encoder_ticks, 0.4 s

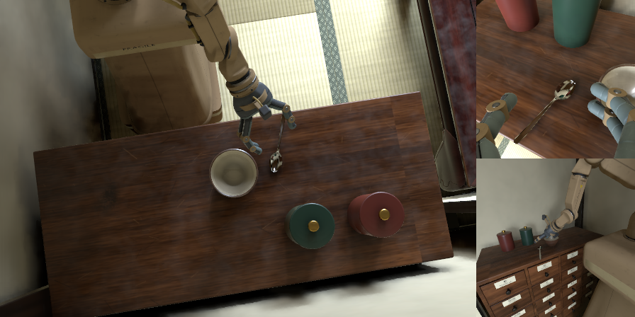R joints -42 47 117 33 -43 94, 421 264 93, 71 34 -62, 44 -90 0, 72, tips 0 -47 123, 10 40 121, -10 39 120. Torso joints 525. Camera 568 162 1118, -11 3 -99, 16 99 1
1567,2584,3384,2418,1557,3123,72,0,-47,123,10,40,121,-10,39,120,525

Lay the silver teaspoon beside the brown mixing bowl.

1524,2677,3311,2467,1556,3116,44,0,-34,110,10,23,109,-10,21,109,525
